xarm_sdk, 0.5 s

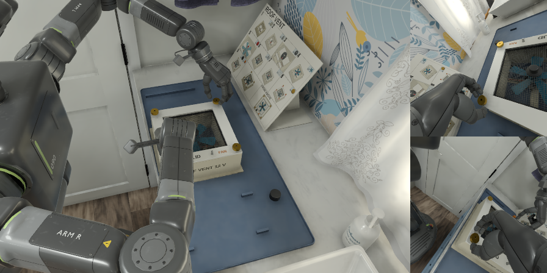R 324 48 120, 0 0 -100, -19 98 0, 29, tips 15 25 124, 23 69 126, 6 69 125, -10 40 66, -21 39 60. L 499 290 120, 0 0 -100, -81 59 0, 30, tips 15 -24 124, 24 -69 125, 7 -69 125, -10 -40 66, -22 -39 60. Base. Camera 354 -525 822, 9 67 -74, 99 -12 2
right.set_servo_cartesian([323.5, 48.1, 120.3, -180.0, -0.1, -169.0])
right.set_gripper_position(260)
right.move_thumb(15.2, 24.8, 124.3)
right.move_index(23.3, 69.1, 125.8)
right.move_middle(5.9, 69.1, 125.5)
right.move_ring(-9.9, 40.2, 65.7)
right.move_little(-21.1, 38.8, 59.7)
left.set_servo_cartesian([499.3, 289.8, 120.1, 180.0, 0.1, -125.9])
left.set_gripper_position(267)
left.move_thumb(15.0, -24.1, 124.3)
left.move_index(23.6, -69.2, 125.1)
left.move_middle(6.7, -69.3, 125.4)
left.move_ring(-9.8, -40.3, 65.7)
left.move_little(-21.5, -38.9, 59.5)
base.move(0.0, 0.0, 0.0)

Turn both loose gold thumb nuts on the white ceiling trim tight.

right.set_servo_cartesian([324.5, 49.2, 116.8, -179.9, -0.2, -126.3])
right.set_gripper_position(262)
right.move_thumb(14.4, 24.9, 124.3)
right.move_middle(6.0, 69.0, 125.5)
right.move_ring(-10.0, 40.2, 65.3)
right.move_little(-20.8, 38.7, 59.8)
left.set_servo_cartesian([498.8, 289.0, 120.2, 179.7, -0.3, -84.5])
left.set_gripper_position(266)
left.move_thumb(15.1, -23.9, 124.3)
left.move_index(23.5, -68.6, 125.8)
left.move_middle(6.7, -70.0, 125.4)
left.move_ring(-9.8, -40.3, 65.8)
left.move_little(-20.6, -38.9, 59.1)
